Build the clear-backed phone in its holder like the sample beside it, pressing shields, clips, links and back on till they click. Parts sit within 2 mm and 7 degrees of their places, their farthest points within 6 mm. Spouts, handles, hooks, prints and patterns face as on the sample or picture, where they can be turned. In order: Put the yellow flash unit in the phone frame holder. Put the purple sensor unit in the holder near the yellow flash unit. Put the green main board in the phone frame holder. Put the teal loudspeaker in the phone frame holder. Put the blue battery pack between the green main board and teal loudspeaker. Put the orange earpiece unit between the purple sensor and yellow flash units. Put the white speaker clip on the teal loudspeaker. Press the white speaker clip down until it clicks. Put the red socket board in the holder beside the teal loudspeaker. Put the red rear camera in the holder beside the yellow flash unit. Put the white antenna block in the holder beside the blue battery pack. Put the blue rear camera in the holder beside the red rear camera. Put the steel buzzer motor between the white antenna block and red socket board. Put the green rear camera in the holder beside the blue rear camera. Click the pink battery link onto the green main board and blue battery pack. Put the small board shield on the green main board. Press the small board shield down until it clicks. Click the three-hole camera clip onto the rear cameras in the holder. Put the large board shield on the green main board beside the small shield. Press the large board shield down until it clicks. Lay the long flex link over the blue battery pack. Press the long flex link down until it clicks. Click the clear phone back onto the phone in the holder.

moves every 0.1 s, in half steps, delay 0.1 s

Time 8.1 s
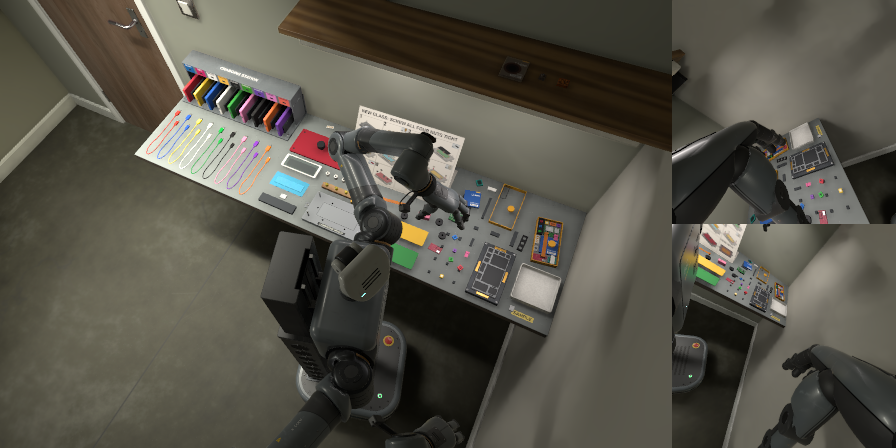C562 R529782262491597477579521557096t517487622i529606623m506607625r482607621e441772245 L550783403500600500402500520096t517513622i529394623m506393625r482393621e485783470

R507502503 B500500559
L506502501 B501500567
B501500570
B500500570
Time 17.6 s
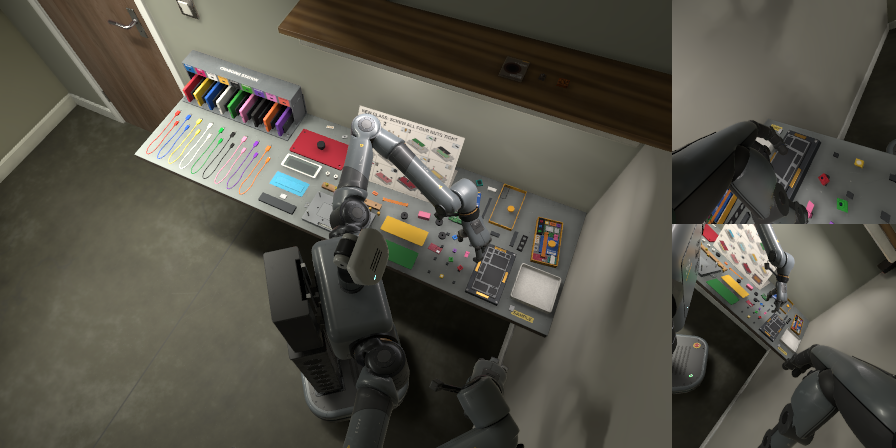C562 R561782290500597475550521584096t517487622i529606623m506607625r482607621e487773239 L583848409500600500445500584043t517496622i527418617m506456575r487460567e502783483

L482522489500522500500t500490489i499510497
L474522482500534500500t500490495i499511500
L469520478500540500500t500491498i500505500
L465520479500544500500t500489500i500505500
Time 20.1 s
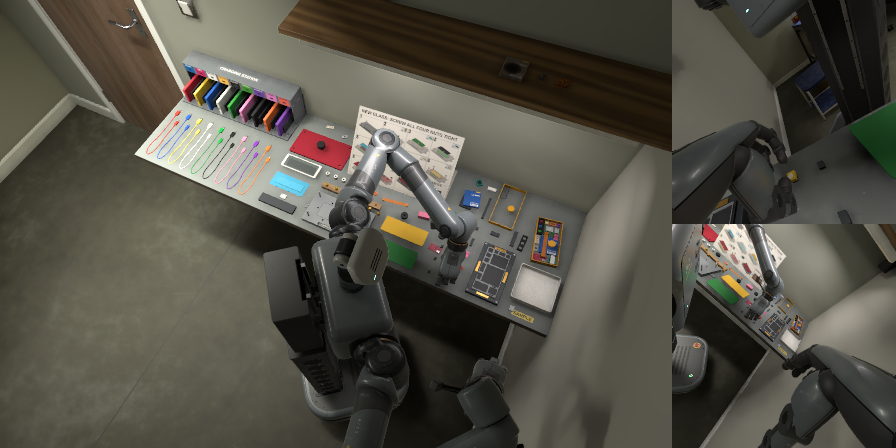C562 R561782290500597475550521584096t517487622i529606623m506607625r482607621e487772239 L563871395500600500531500595008t518471607i525436609m506456575r487460567e515798479

L500512500
L500508500
L500504500
hold
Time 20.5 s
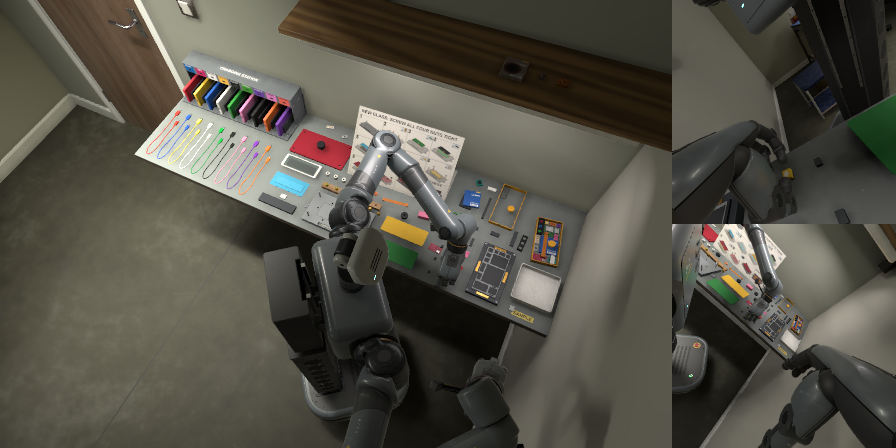C562 R561782290500597475550521584096t517487622i529606623m506607625r482607621e487772239 L563874395500600500531500595008t518471607i525436609m506456575r487460567e516800479

hold
hold
Lt500495500i500504500
hold
Li500505500
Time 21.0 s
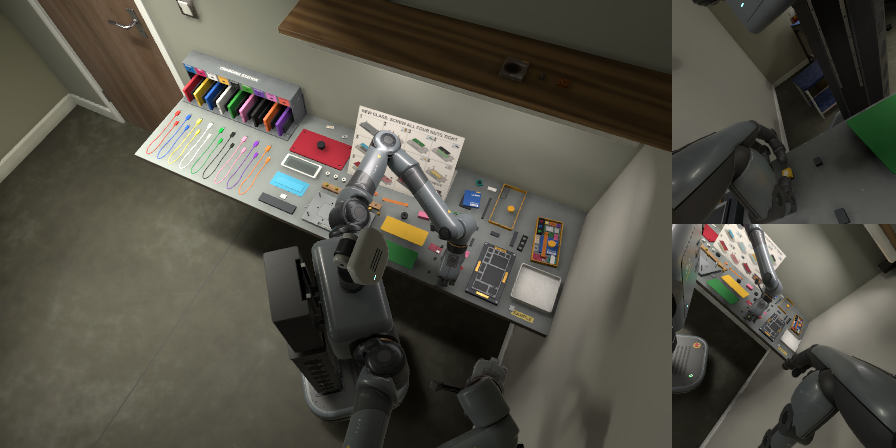C562 R561782290500597475550521584096t517487622i529606623m506607625r482607621e487772239 L563874395500600500531500595005t518469607i525438609m506456575r487460567e516800479

Li500505500
Lt500499500i500505500
Lt500498500i500505500
Lt500501499i500501499
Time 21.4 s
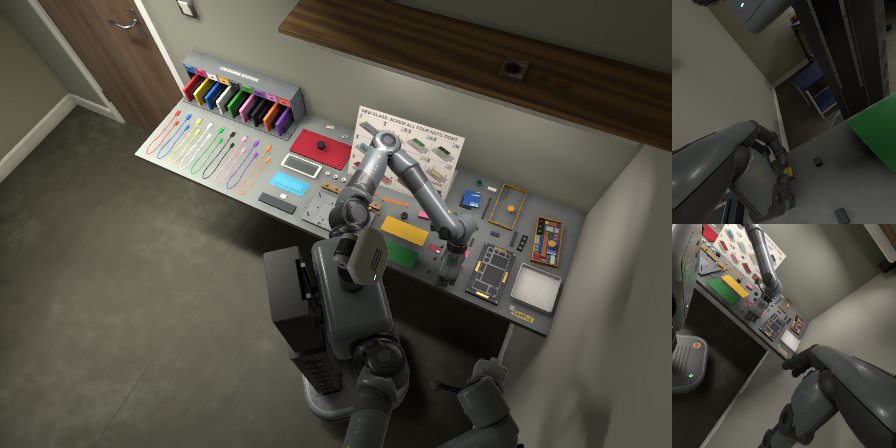C562 R561782290500597475550521584096t517487622i529606623m506607625r482607621e487772239 L563874395500600500531500595000t518466608i525444609m506456575r487460567e516800479

Lt500498498i500502498m500500498r500500498
Lt500497498i500502498m500500497r500500497
Lt501495499i500503499m500500497
Lm500500497r500500497
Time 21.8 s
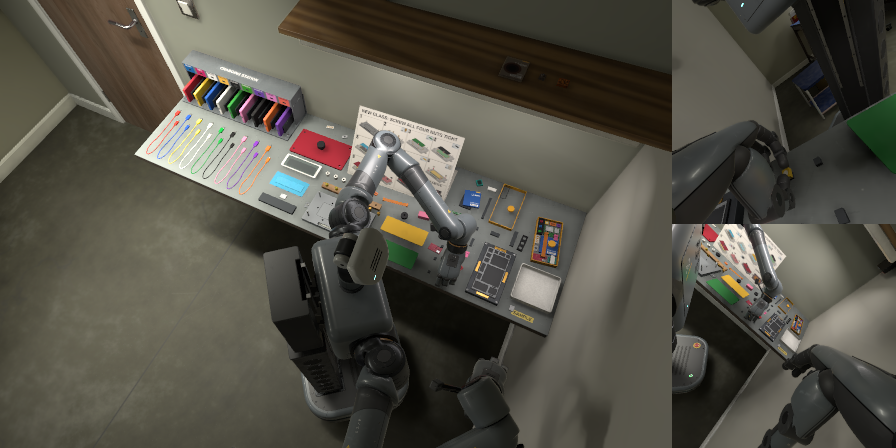C562 R561782290500597475550521584096t517487622i529606623m506607625r482607621e487772239 L563874395500600500531500595000t517467607i525444609m506456573r487460564e516800479

Li500504498m500500497r500500497
Lm500500497r500500497
L503492500m500500497r500500497
L508478504
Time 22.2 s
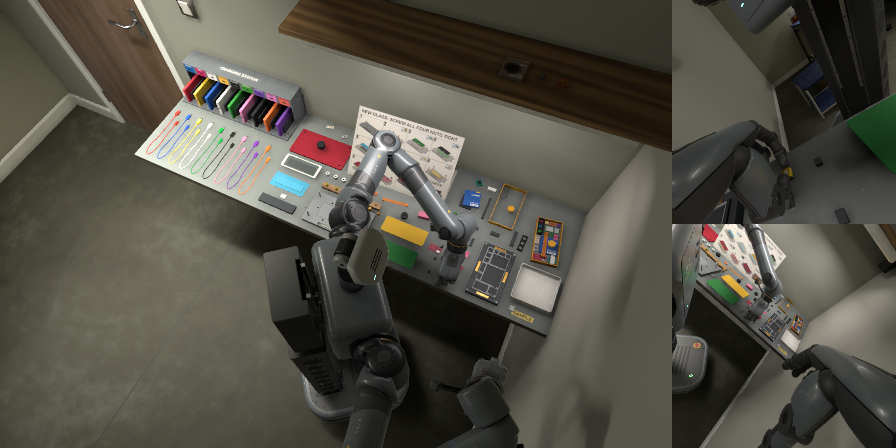C562 R561782290500597475550521584096t517487622i529606623m506607625r482607621e487772239 L563874395500600500531500595000t517466608i525444609m506456569r487460561e516800479

L525462511m500500497r500499498e508480497
L548450519e517480493
L573456529e526490488
L586478534e538506480
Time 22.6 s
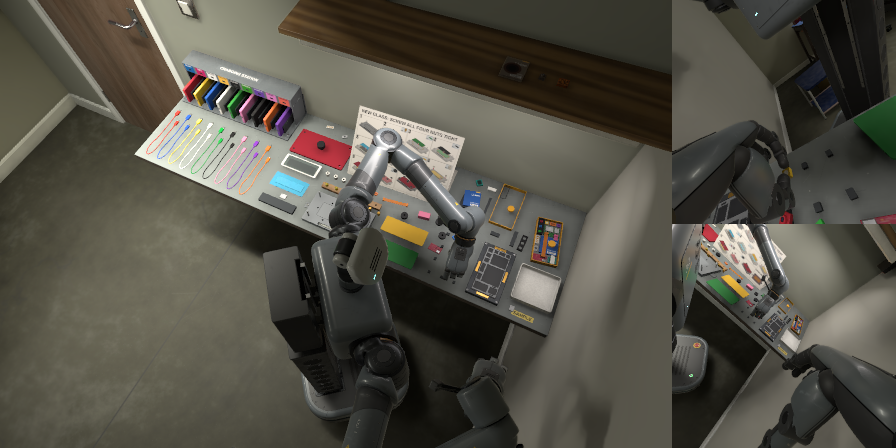C562 R560782290501597475550521584096t517487622i529606623m506607625r482607621e487772239 L570865398501600500531500595000t517466608i525444609m506456566r487459559e517797479

L594494538e544512476
L595500540e546514472
L595500540e547516469
L594500538e552512462
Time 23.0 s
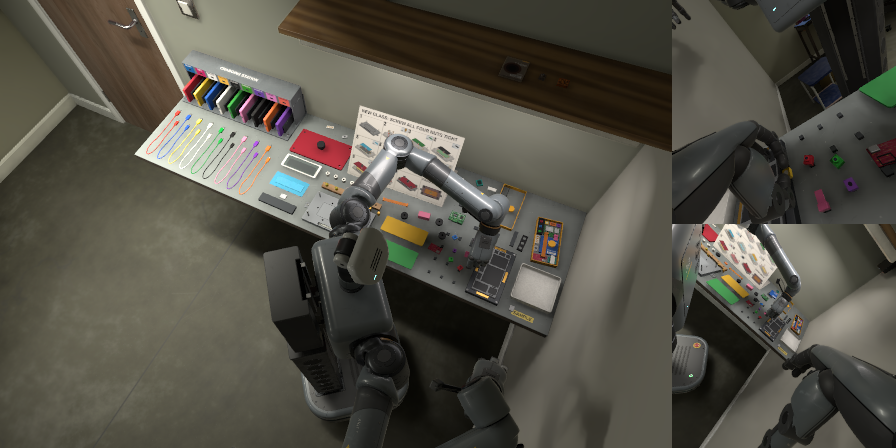C562 R561782290500597475550521584096t517487622i529606623m506607625r482607621e487772239 L591863406500600499531501595000t517466608i525444609m506456566r487459559e526799474

L590506536e549514459
L580512531e550512456
L559518524
L533518515
